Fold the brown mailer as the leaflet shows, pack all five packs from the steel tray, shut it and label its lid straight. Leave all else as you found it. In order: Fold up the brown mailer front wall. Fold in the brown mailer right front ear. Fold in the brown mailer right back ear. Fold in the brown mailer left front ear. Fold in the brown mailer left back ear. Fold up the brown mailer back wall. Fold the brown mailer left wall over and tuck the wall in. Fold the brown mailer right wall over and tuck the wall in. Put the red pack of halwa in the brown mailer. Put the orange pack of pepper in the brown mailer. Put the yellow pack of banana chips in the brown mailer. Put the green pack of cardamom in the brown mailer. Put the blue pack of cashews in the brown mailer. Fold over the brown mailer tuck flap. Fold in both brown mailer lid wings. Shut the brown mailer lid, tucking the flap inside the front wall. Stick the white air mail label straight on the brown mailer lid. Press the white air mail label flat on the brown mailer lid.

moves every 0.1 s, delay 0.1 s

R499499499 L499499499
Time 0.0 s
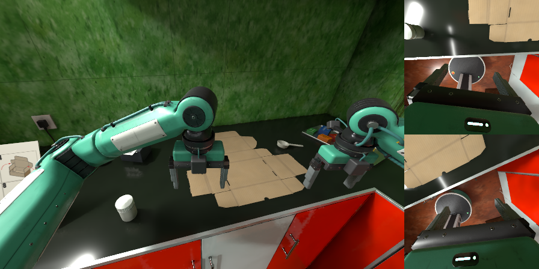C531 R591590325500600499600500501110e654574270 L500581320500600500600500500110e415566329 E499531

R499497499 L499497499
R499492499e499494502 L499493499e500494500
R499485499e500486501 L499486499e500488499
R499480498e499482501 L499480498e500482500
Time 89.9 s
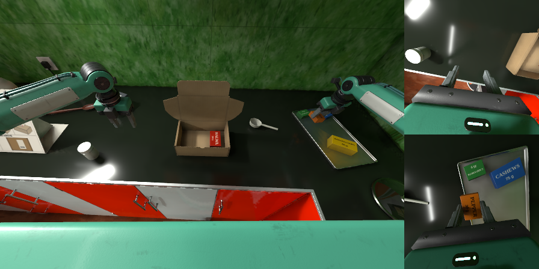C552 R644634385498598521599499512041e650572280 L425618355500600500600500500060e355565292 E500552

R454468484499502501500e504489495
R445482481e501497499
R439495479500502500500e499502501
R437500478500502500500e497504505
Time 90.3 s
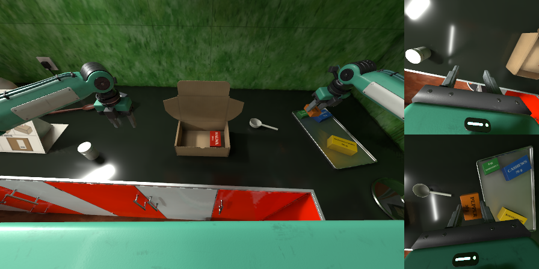C552 R623623378498598521600500510041e652569277 L425618356500600500600500500060e355565292 E500552

R437501478e494505510
R437502478500502501500e492507513
R437502478e489509517
R436502479499502501500e485509523
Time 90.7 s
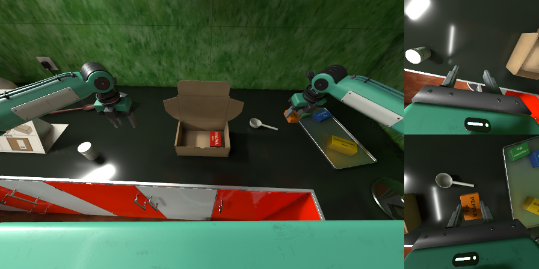C552 R596624369499598521600499506041e649572282 L425618356500600500600500500060e355565292 E500552

R436501481
R436501484500501500500
R436502487500502500500
R436502491
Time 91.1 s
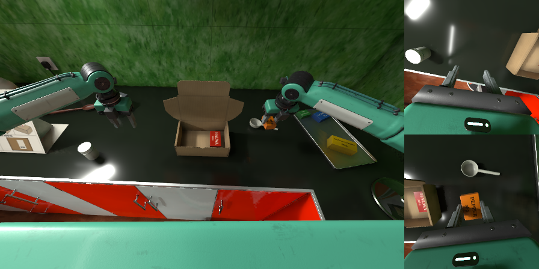C552 R567625362500598521600499504041e639577295 L425618356500600500600500500060e355565292 E500552

R435501495500501501500e459510540
R434501498500502501500e454508540
R434501499500502500500e450509538
R436501499500502500500e447510534
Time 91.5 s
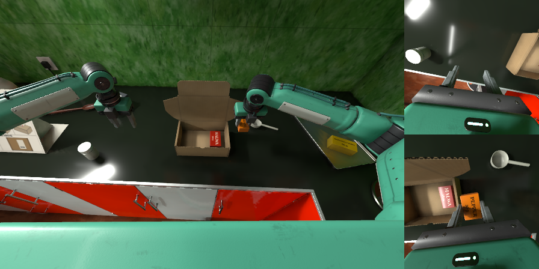C552 R538626361500598521600500501041e620582313 L425618355500600500600500500060e355565292 E500552

R436501499e444508531
R435501500500501501500e442506527
R436501500500502501500e440505523
R439504500e441504518
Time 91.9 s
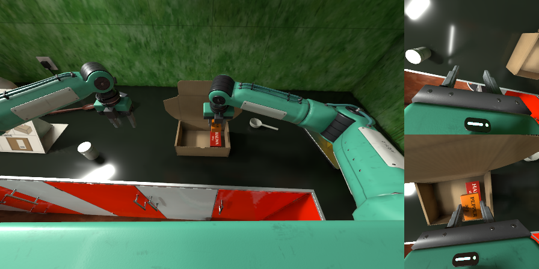C552 R509627361501598520600500498041e595584325 L425618355500600500600500500060e355565292 E500552

R443508502501501500500e444504513
R453515506
R466520508
R483513506
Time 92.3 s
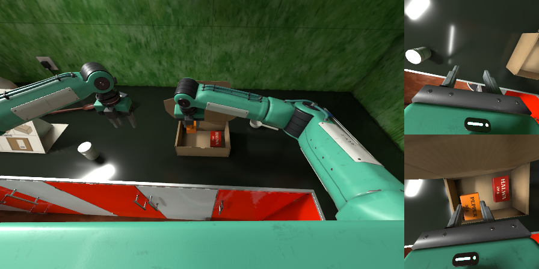C552 R486633364502598521600499496041e574587329 L425618355500600500600500500060e356565292 E500552

R497503502
hold
hold
hold
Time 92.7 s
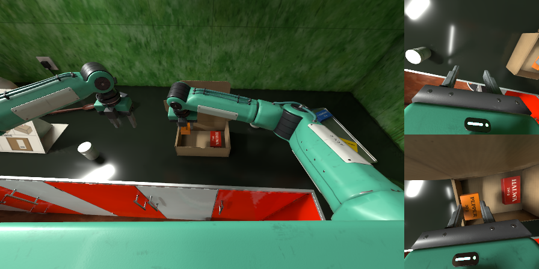C552 R483635365501598521600500497041e572587329 L425618355500600500600500500060e356565292 E500552

hold
R503500499
hold
R503499499
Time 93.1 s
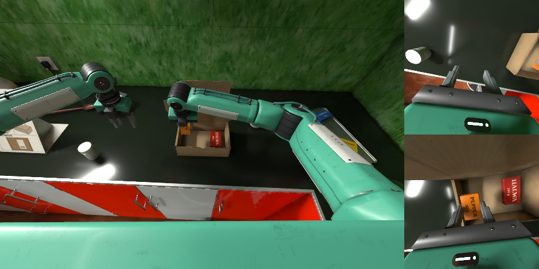C552 R484635365501598521600500497041e573588329 L425618355500600500600500500060e356565292 E500552

hold
hold
hold
R501513499
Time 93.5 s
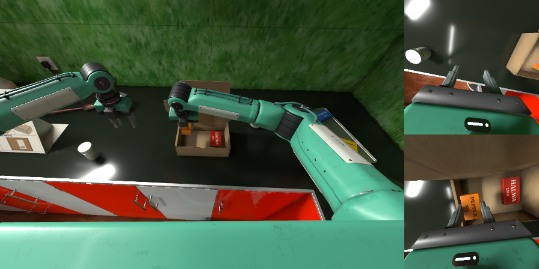C552 R484635365501598521600500497041e573588329 L425618355500600500600500500060e356565292 E500552

R502527499
R502532499
R502531500e499512495
R502530500
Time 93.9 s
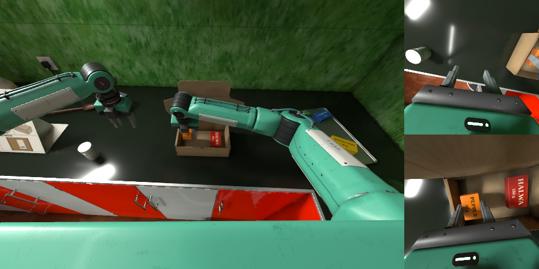C552 R484648365501598521600500497041e573594327 L425618355500600500600500500060e356565292 E500552

R503528499
R502522499
R501515499500500500508
R502507499
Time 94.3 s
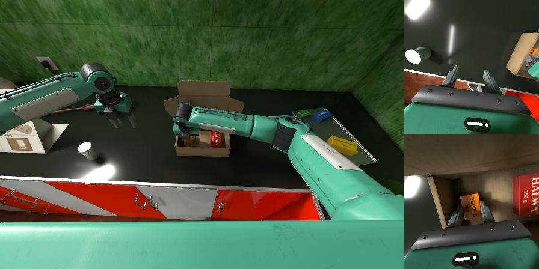C552 R485659365501598521600500497041e573598325 L425618355500600500600500500060e356565292 E500552

R502497499
R503477499
R504456499e505480509
R504447499e505475510
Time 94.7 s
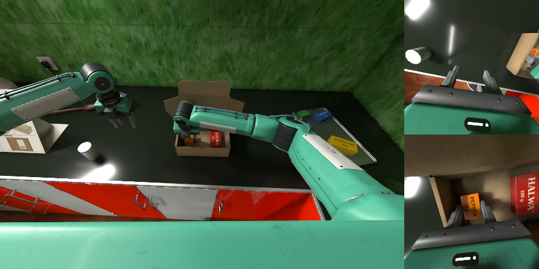C552 R486649365501598521600500497049e574594326 L425618355500600500600500500060e356565292 E500552

R506449498e506477508
R519458494500498500500e519481504
R535469491500495500500e535486499
R551483488500492500500e550492491
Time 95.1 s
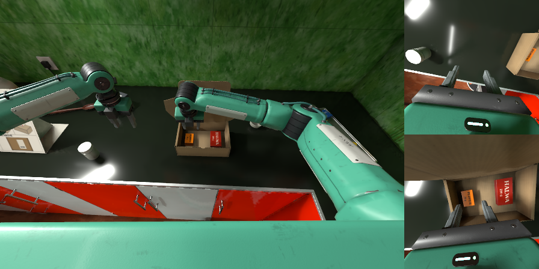C552 R494631363500598521600500500049e584585328 L425618355501600500600499500060e356565292 E500552

R561494486500490500500
R564499485499489500500
R564499485499489500500
R564499485500489500500
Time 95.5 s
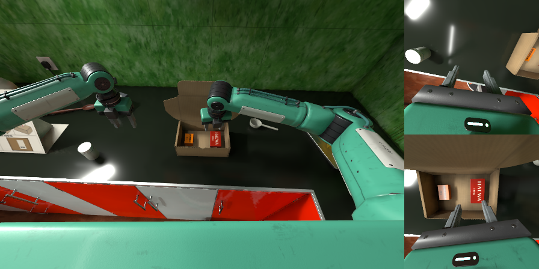C552 R520629357496598521599500516049e611584318 L425618355500600500600500500060e355565292 E500552

R564500485500490499500e559489464
R564499485500490499500
R565499487499489500500
R565499488499489500500
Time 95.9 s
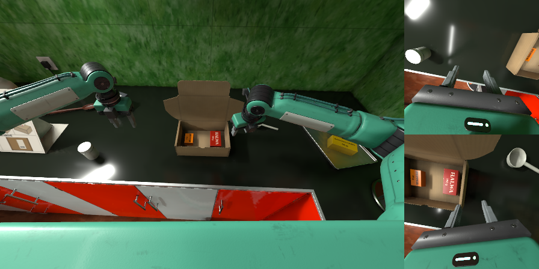C552 R549629351493598520595500533049e636579299 L425618355500600500600500500060e355565292 E500552

R564499489500490499500
R564499491500490499500
R564498493500489500500e531480450
R564498494500489500500e525479453
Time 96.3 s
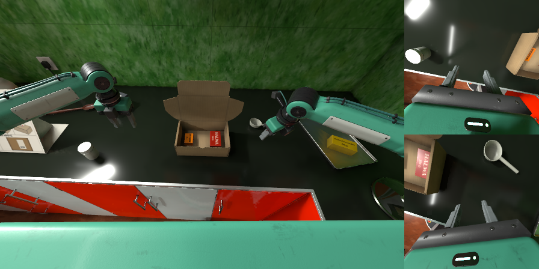C552 R577629347490598519588500548049e653571275 L425618356500600500600500500060e355565292 E500552

R564498495500490499500e520482456
R564498497500490499500e515484461
R564498499500489500500
R564498500500489500500
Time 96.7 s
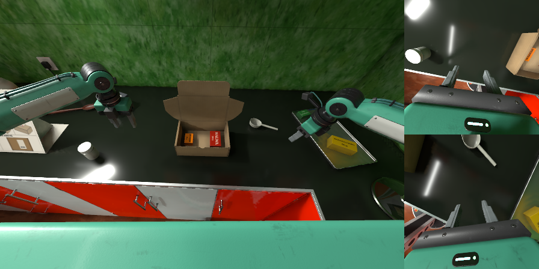C552 R605628346487598517579500561049e660563257 L425618356500600500600500500060e355565292 E500552

R564499501500489499507
R564498503500489499500
R564498504500490499514
R563498504500490499500
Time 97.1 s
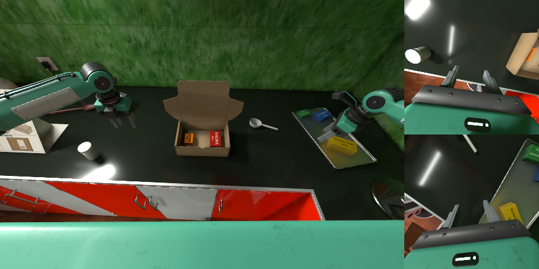C552 R634628347484598514568500573070e661560248 L425618356500600500600500500060e355565292 E500552

R564498504500489499514
R563498504500489499500
R562500505500490499500
R556507505501491499500
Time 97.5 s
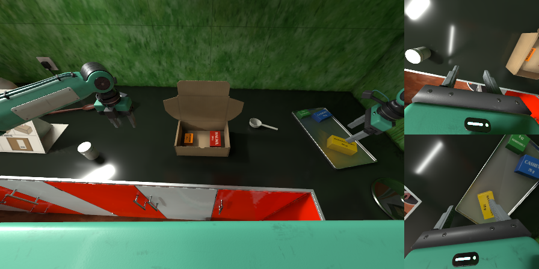C552 R663628349482598511555500583084e661562251 L425618356500600500600500500060e355565292 E500552

R546517505500492499500e495508522
R524529504500495499500
R505534504
R497523501
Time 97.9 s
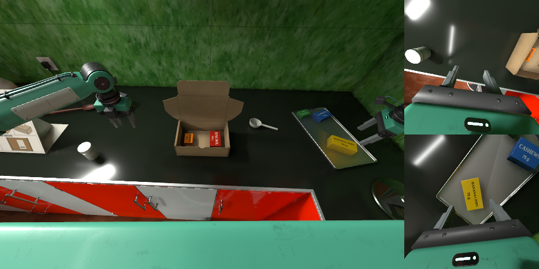C552 R675640351481598510548500588084e659565257 L425618356500600500600500500060e355565292 E500552

hold
R498499499
hold
hold
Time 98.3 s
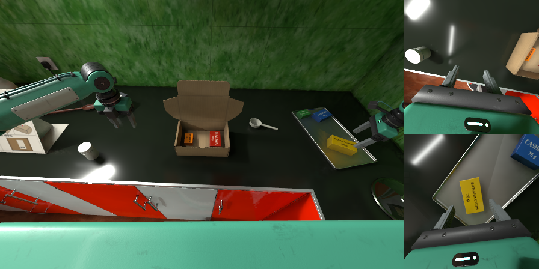C552 R675642351482598510549500587084e659566258 L425618356500600500600500500060e355565292 E500552

hold
R498498499
R497498499
hold
hold
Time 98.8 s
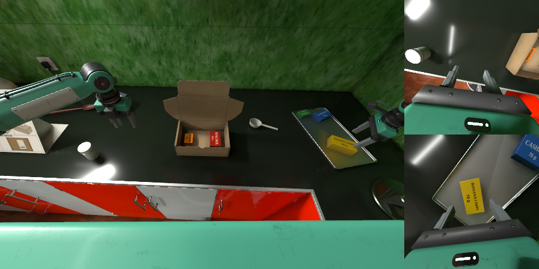C552 R674641351482598510549500587084e659566258 L425618356500600500600500500060e355565292 E500552

R498510501500499500500
R496523503
R495527504500499500500
R496525503500499500500
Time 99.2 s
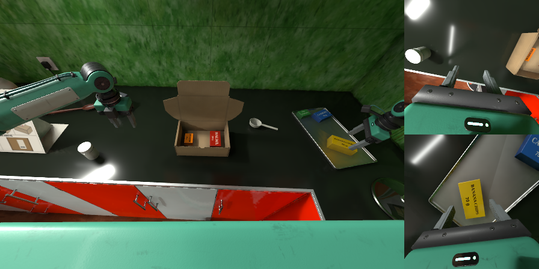C552 R673650352482598510547500588084e658569261 L425618356500600500600500500060e355565292 E500552

R496519502
R497512501500500500497
R497505500
R498501499501500499497
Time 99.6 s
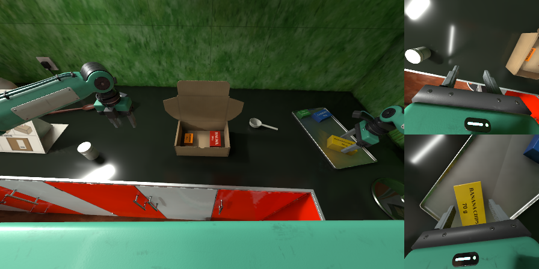C552 R672656353481598509547501588081e657572263 L425618356500600500600500500060e355565292 E500552

hold
R499498499500500500497
R499498499
R499499499500500500497
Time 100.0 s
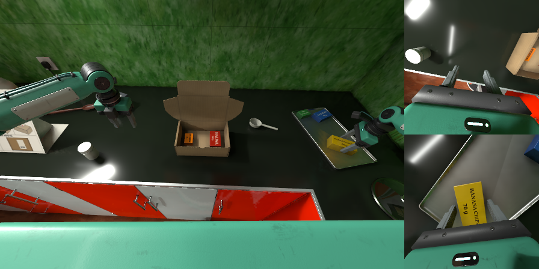C552 R672657353482598510547500588075e657572263 L425618356500600500600500500060e355565292 E500552

hold
R499498499500500500497
hold
R499498499500500500497
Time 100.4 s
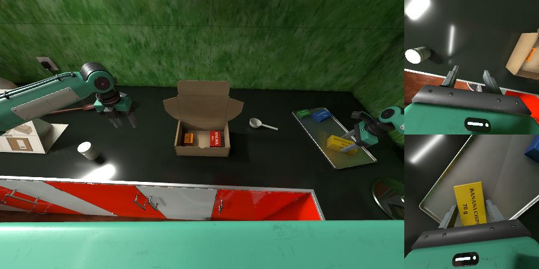C552 R672656353482598510547500588069e657572263 L425618356500600500600500500060e355565292 E500552

hold
R499499499500500500497
hold
R499499499500500500497
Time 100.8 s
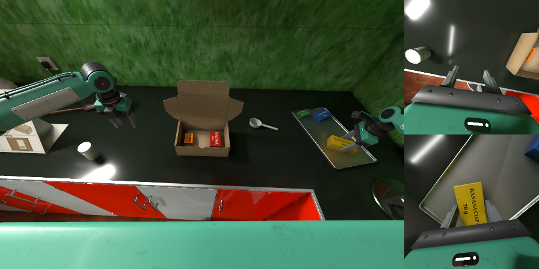C552 R672657353481598510547500588063e657572263 L425618356500600500600500500060e355565292 E500552

hold
R499498499501500500497
hold
R500498499500500500497
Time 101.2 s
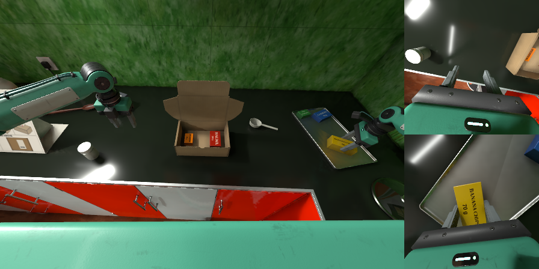C552 R672657353481598510547500588058e657572263 L425618356500600500600500500060e355565292 E500552

hold
R499496500
R499484499500500499497
R498470499
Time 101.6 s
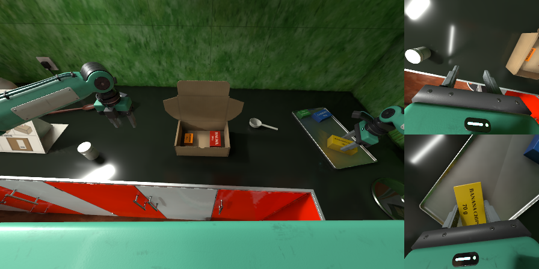C552 R672654353482598510547500588057e657571262 L425618356500600500600500500060e355565292 E500552

R492460499500502500500
R485456499500505500500
R476455499500508500500
R468457500500510501500
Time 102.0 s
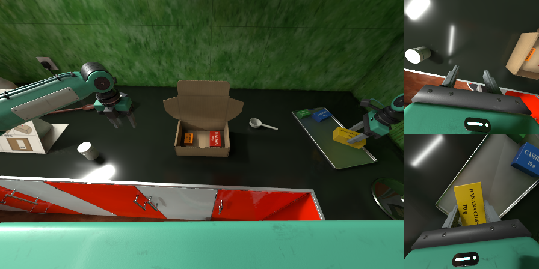C552 R666636354483598511553500585057e659565257 L425618356500600500600500500060e355565292 E500552

R457466501500511501500e503488493
R446476501500511500500
R440486502500512500500
R437496502500512501500
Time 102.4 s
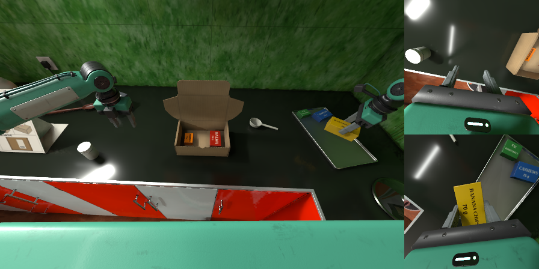C552 R644625355486598514567499574057e660561254 L425617356500600500600500500060e355565292 E500552

R435500502500511501500
R436500501500511501500
R436500502500512501500
R435500502500512501500
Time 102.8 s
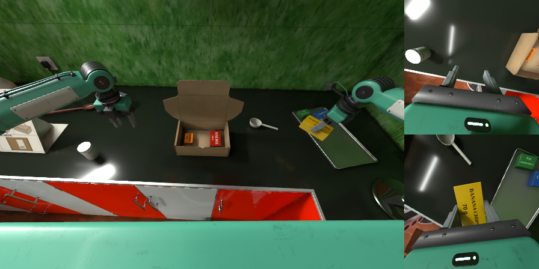C552 R616625356488598517579500561057e659564261 L425617356500600500600500500060e355565292 E500552

R435500502500512500500
R436500501500512500500e486508535
R437500501500511501500e482510538
R437499501500511501500e478513541
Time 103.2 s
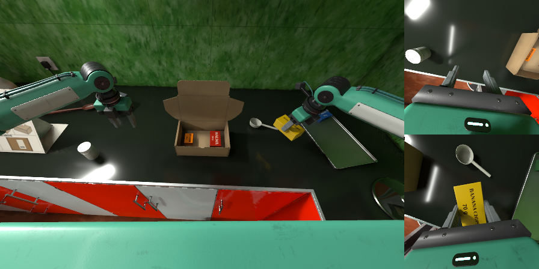C552 R588626358491598519589500546057e653569276 L425618356500600500600500500060e355565292 E500552

R437500501500511501500e474514543
R436500502500511501500e469514545
R436500501500512500500e463513547
R437500501500512500500e459512546
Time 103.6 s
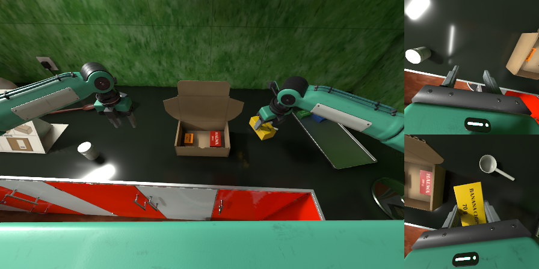C552 R560627359494598520596500529057e640575295 L425618355500600500600500500060e355565292 E500552

R436499501500511501500e455512544
R437500501501511501500e451512541
R438500501501512500500e446510539
R438500501500512500500e444509535
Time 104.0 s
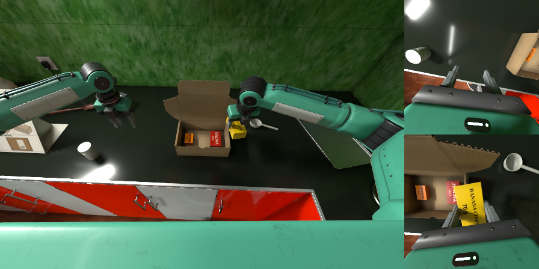C552 R532627360498598521599500511057e619580314 L425618355500600500600500500060e355565292 E500552

R439501503500511501500e441507531
R442504504500509501500
R451508506500506501500
R463511508
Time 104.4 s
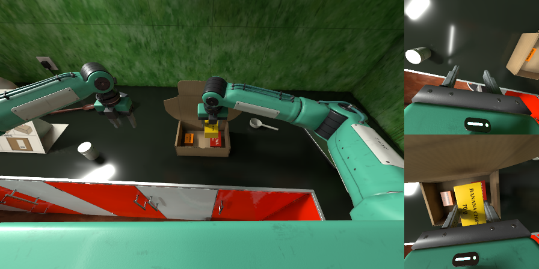C552 R506630363501598520600500497057e595583325 L425618355500600500600500500060e356565292 E500552

R481508506501501500500
R496502501501500500500
hold
hold
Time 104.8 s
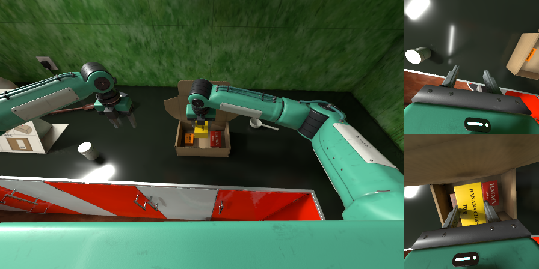C552 R501632364501598521600500496057e590584327 L425618355500600500600500500060e356565292 E500552

R501499499
hold
R502499499
hold
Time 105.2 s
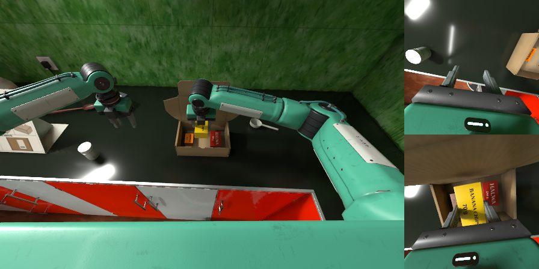C552 R501632364501598521600500497057e590584327 L425618355500600500600500500060e356565292 E500552

hold
hold
R501500499
hold
R501506499
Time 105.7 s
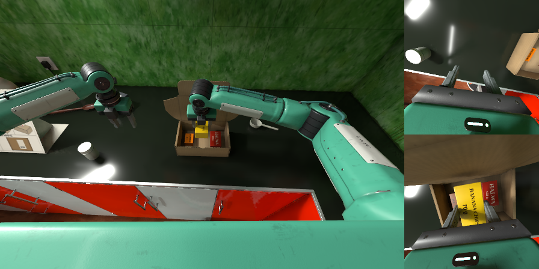C552 R501632364501598521600500497057e590585326 L425618355500600500600500500060e356565292 E500552

R502519499
R502529499
R502532499
R501531499e498512496
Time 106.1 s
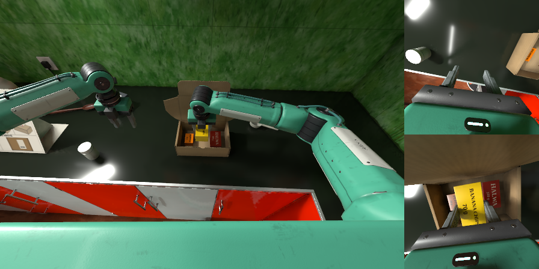C552 R502640364501598521600500497057e590589325 L425618355500600500600500500060e356565292 E500552

R501530499
R501525499
R501518498
R502511499500500500508
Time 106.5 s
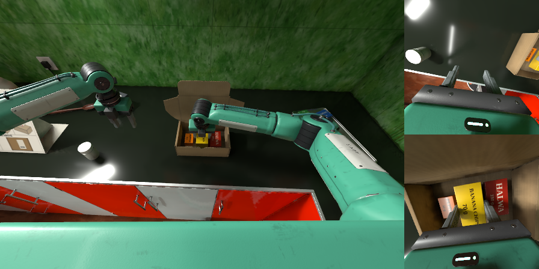C552 R502654364501598521600500497057e589595323 L425618355500600500600500500060e356565292 E500552

hold
R501500499
hold
R501486499
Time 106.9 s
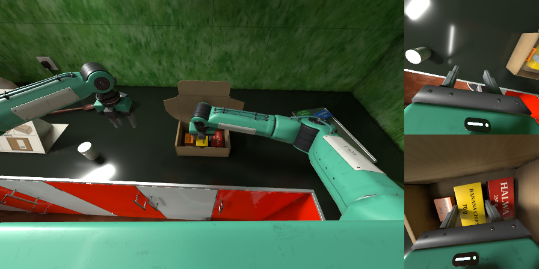C552 R502656365501598521600500497065e589596322 L425618355500600500600500500060e356565292 E500552

R501464499
R501449499e503476509
R502446498500501500500e502473510
R517454496501504499500
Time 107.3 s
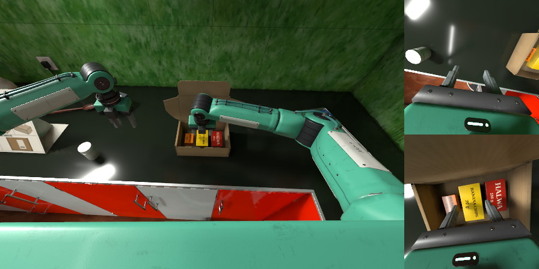C552 R502640364501598521600500496065e591587326 L425618355500600500600500500060e356565292 E500552

R541470492502509498500
R559484489503513498500
R566491488504515497500e548494480
R567495488504516496500e549494476
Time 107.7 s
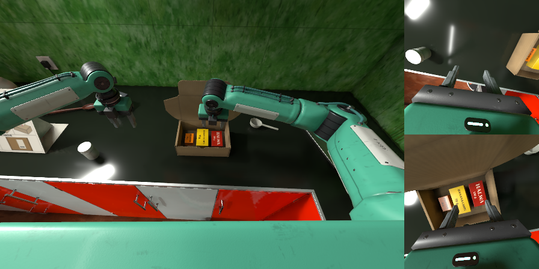C552 R521628361507597524598498481065e609582320 L425618355500600500600500500060e356565292 E500552

R567496488504516496500e547494473
R567496489504516497500e547493469
R568495492504517497500e544492467
R568496498504517496500e538492468
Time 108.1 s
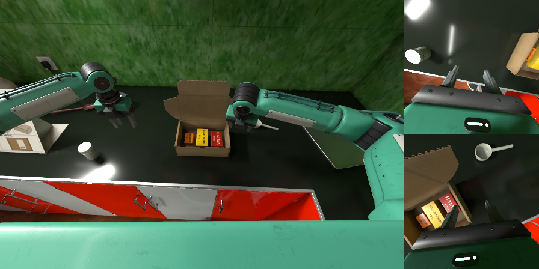C552 R550626356518594528591495458065e629579306 L425618355500600500600500500060e355565292 E500552

R566497508504517496500e532491471
R563498519504517496500e523493477
R559499528504516496500e515495484
R557501535504516497500e508494492
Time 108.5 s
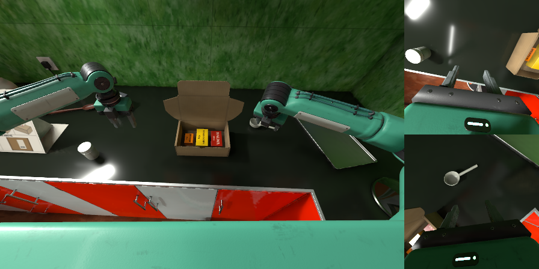C552 R578625362530591527576494436065e640576295 L425618356500600500600500500060e355565292 E500552

R554501538504516497500
R553500540504515496503
R553500540505515496500
R552500540505515497500
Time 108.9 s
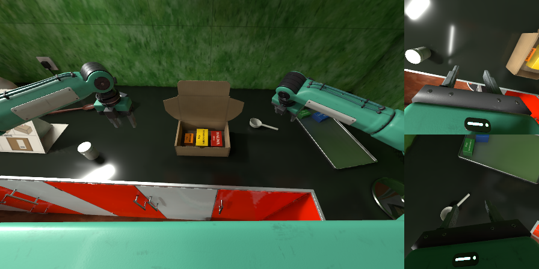C552 R603626379541588523558494419068e640575295 L425618355500600500600500500060e355565292 E500552

R552500541505515497500e487499516
R552502541505515496500e483498520
R551505540505515496500e478502524
R545512534504512497500e477505522
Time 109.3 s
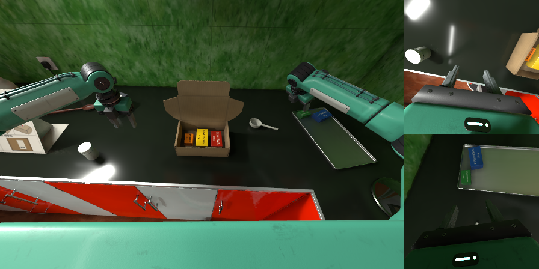C552 R627628397550585518537498407068e634575302 L425618355500600500600500500060e355565292 E500552

R534523524503508498500
R524533514502504499500
R516539507
R509532502501500499500
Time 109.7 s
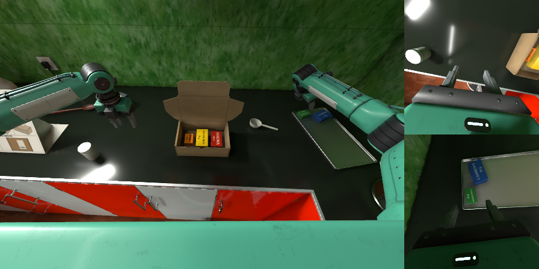C552 R642640406554583514526500403068e627580307 L425618355500600500600500500060e355565292 E500552

R501515501
hold
hold
hold
